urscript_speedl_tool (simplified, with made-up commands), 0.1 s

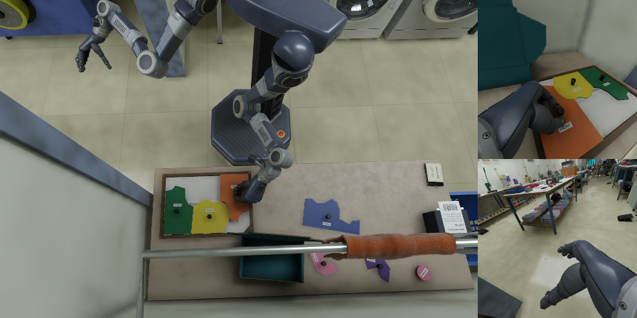R -611 1033 748, 8 71 -70, -99 0 -11, 96, tips 15 -12 123, 21 106 124, 4 106 125, -13 107 122, -28 104 102. L -15 1095 222, -64 76 8, 13 0 99, 5, tips 15 -31 124, 16 -57 126, 6 -45 65, -10 -42 57, -22 -41 53. Base. Camera 1133, 0 95 31, 100 0 0

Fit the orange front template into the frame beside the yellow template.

right: speedl(in_tool([0.000, 0.000, 0.000, 0.00, 0.00, 0.00]), a=5)
right: rq_move(0)
right: set_thumb([0.000, 0.000, 0.000])
right: set_index([0.000, 0.000, 0.000])
right: set_middle([0.000, 0.000, 0.000])
right: set_ring([0.000, 0.000, 0.000])
right: set_little([0.000, 0.000, 0.000])
left: speedl(in_tool([-0.012, 0.003, 0.012, 0.04, 0.00, -0.06]), a=5)
left: rq_move(255)
left: set_thumb([0.000, 0.000, 0.000])
left: set_index([0.000, 0.000, 0.000])
left: set_middle([0.000, 0.000, 0.000])
left: set_ring([0.000, 0.000, 0.000])
left: set_little([0.000, 0.000, 0.000])
set_base([0.000, 0.000, 0.00])
